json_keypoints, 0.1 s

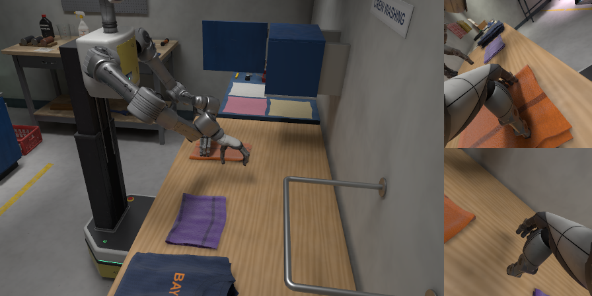R 659 -208 902, 7 1 -100, 99 11 7, 79, tips 11 3 134, 25 99 135, 7 99 135, -12 99 131. L 480 15 820, 0 -2 -100, -1 100 -2, 104, tips 8 13 132, 25 -113 135, 6 -115 135, -11 -113 131. Base. Camera 802 -1524 1749, -13 85 -51, 99 15 1
{"right": {"points": [650.8, -209.3, 1022.0, 609.8, -213.2, 898.9, 708.0, -202.7, 905.6], "thumb": [10.9, 3.4, 133.7], "index": [24.9, 98.6, 135.3], "middle": [6.6, 98.6, 135.4], "ring": [-11.7, 99.3, 131.2]}, "left": {"points": [479.7, 16.9, 940.0, 479.1, 76.8, 819.0, 480.4, -46.9, 821.0], "thumb": [8.4, 13.0, 131.8], "index": [24.6, -113.0, 134.7], "middle": [6.2, -115.0, 134.7], "ring": [-11.4, -112.9, 131.3]}, "base": [0.0, 0.0, 0.000]}

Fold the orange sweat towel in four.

{"right": {"points": [650.8, -209.5, 1021.8, 609.7, -213.3, 898.7, 708.0, -202.8, 905.5], "thumb": [11.3, 4.0, 133.7], "index": [24.8, 98.4, 135.3], "middle": [6.6, 98.3, 135.5], "ring": [-11.6, 98.9, 131.2]}, "left": {"points": [479.4, 16.8, 941.1, 478.8, 76.8, 820.2, 480.0, -46.9, 822.1], "thumb": [9.4, 9.0, 132.8], "index": [24.7, -112.3, 135.1], "middle": [7.2, -113.0, 134.7], "ring": [-11.3, -113.1, 131.2]}, "base": [-0.1, 0.0, 0.000]}
